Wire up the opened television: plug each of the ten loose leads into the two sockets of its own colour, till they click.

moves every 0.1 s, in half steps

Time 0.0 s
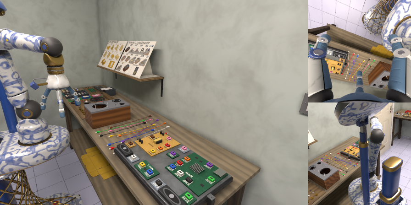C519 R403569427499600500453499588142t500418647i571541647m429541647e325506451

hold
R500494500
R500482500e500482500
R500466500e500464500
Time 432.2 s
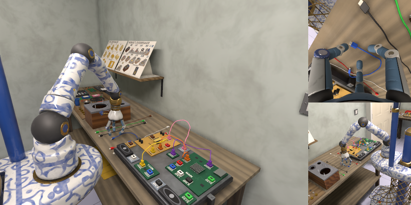C519 R443635494495600494560508580052t500461647i527516647m473516646e424514446

R501500498500500500500
Ri499500500m501500500
hold
hold
hold
Ri499499500
Rm501499500
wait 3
Ri499500500
Rm501500500
hold
Ri499499500
R500500500i495497501m505497501
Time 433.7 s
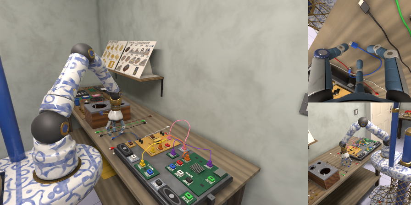C519 R443635494495600494560508580049t500461647i525515647m475515646e424514446

R500508500
R500518500i495497501
R500522500i495497501m505497501
R500522500i495497501m505497501
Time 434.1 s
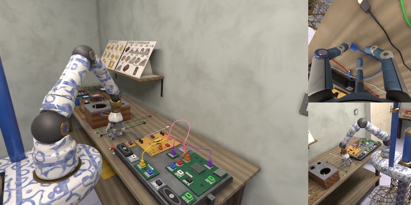C519 R443639494495600494560508580040t500461647i519511648m481512648e425515448

R500522500i495497501m505497501
R500520500i494496499m506496500
R500514500i493496498m507496499
R500508500i492495498m508495498
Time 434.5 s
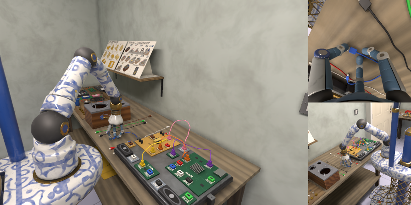C519 R443643494495600494560508579029t500461647i512507648m487507648e425518449

Ri492496498m508495498
Ri494497498m508495497
Ri496497498m508495496
Ri495498497m509495495
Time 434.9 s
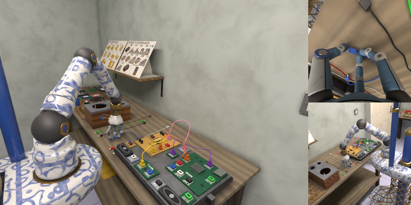C519 R443643494495600494560508580021t500461647i508503647m493503646e426518450

Ri493498497m508496496
R501500498497500501500i494499497m504499498
R499496497488500509500t500501499i496500499m502500499
R497492497477498517500i497500499
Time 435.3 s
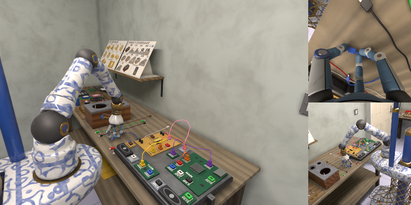C519 R442642494491599487559516579021t500461646i508503646m493503646e427519451

R492488493471498521500
R490484488470498523500t500499501i497500499m502500499e518536521
R485484482470498523500t500499501
R482488479470500523500
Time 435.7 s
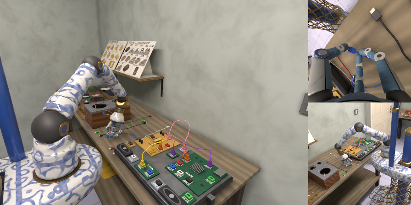C519 R439639490475590465553543573021t500460647i508503647m492503646e431527455

R480490478470500523500
R480492478470498523500
R482494479468498523500
R482494481469498521500
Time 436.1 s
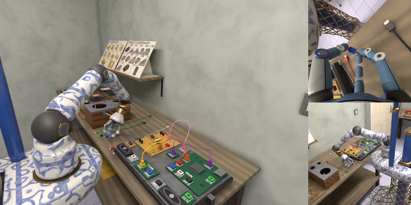C519 R434637485461575446544567561022t500460647i508503647m492503646e435537459

R483496483471498521500
R485500484471500521500
R488502485472500519500
R490502488474498518500
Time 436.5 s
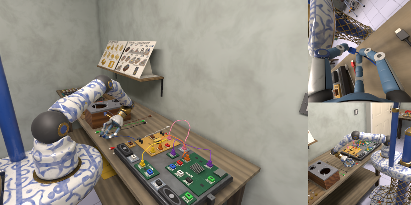C519 R431636481452555431532584545022t500460647i508503647m492503646e439550463

R493500491477498517500
R496500494482500515500
R498502495490500509500
R499502497497500503500
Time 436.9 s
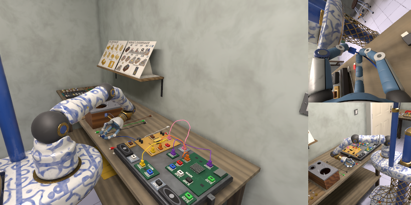C519 R430636480449543426524590535022t500460647i508503647m492503647e441561464

R498500499
hold
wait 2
R509500503516510497500
R519502507533520497500
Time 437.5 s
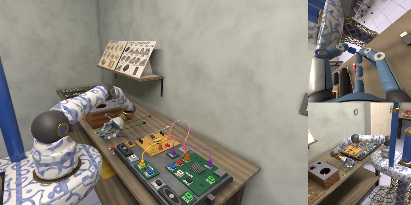C519 R430636480448544427525590536022t500460647i508503647m492503647e441558463

R523500506546526496500
R519500507556532493500
R518500504561534490500
R519500505563534491500
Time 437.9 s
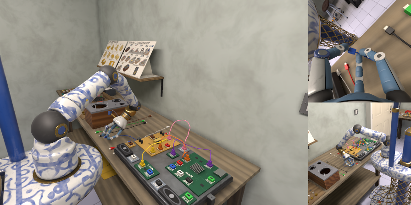C519 R434637483437570467541567562022t500460647i508503647m492503647e448535453

R519500507564532489500e526410429
R518502504562532486500
R516506504556530486500
R516508502547528487500
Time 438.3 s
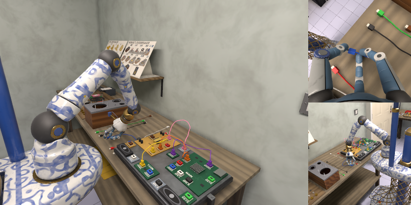C519 R438638485441579517561530573022t500460647i508503647m492503647e456519437

R512514502531518490500
R506520500517508495500
R502514501
R502504501
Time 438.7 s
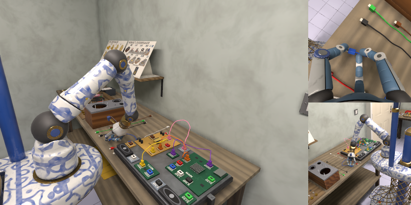C519 R440642486447578534569516571022t500460647i508503647m492503647e463519431

hold
hold
R500500500i504504500m498503500
hold
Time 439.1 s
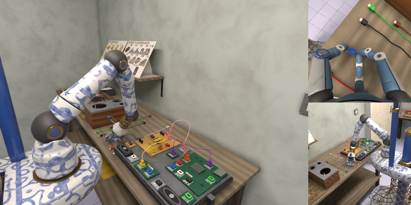C519 R440642486447578534569516571022t500460647i509504647m491504647e463519431

Ri504504500
Ri505503500
Ri505503499
Ri505503500
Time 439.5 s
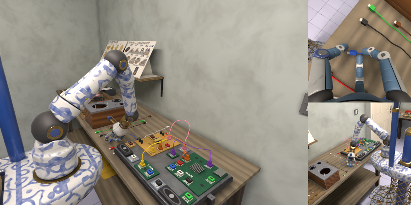C519 R440642486447578534569516571029t500460647i514508646m490506647e463519431

Ri506503501
hold
hold
R498492499493502489500i501501500
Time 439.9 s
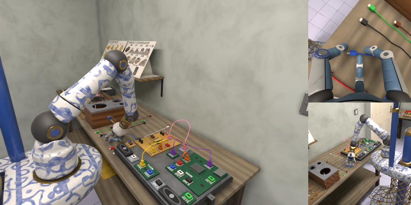C519 R440642486447578534569516571033t500460647i519511647m490506647e463519431

R496482501484502479500
R493480502476504468500
R493484502470504459500
R491484501466506454500
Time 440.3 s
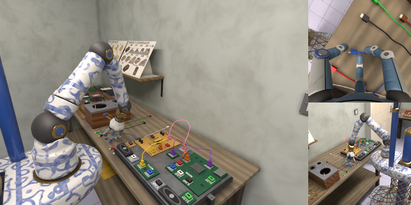C519 R440638486467592521573511567033t500460647i519511647m490506647e444510436

R490482503466506452500
R490482503473504458500
R493484502478504467500
R496492499488504481500
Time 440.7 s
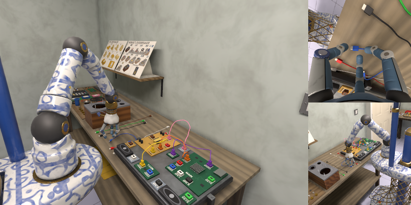C519 R439635486496600502578502563033t500460647i519511647m490506647e417508441

R498498499
R503500499499500497500
hold
Ri506503500m495503500
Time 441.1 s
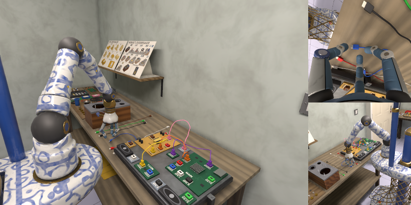C519 R439635486500600500578500562033t500460647i519511647m490506647e415508441

hold
Ri506503500
Ri505503500m495503499
Rm495503499
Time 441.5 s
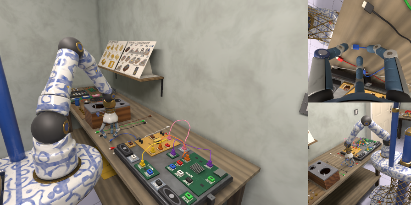C519 R439635486500600500578500562042t500460647i526515647m485509646e414508441

Rm495503500
Rm493504501
Rm493504501
Rm493504501
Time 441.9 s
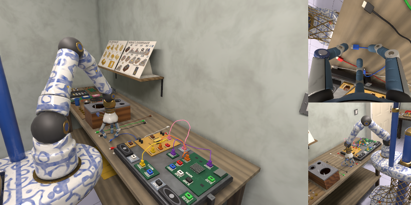C519 R439635486500600500578500562049t500460647i528516647m478513646e414508441

Rm494503500
hold
Rm498501500
hold
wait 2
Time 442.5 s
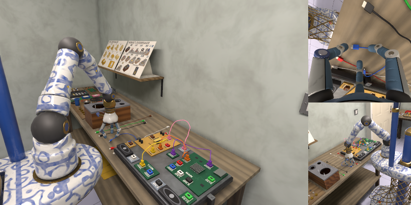C519 R439635486500600500578500562053t500460647i528516647m472516647e414508441

hold
hold
R499500502495486502500
R501500504492472505500
R502502505491462507500
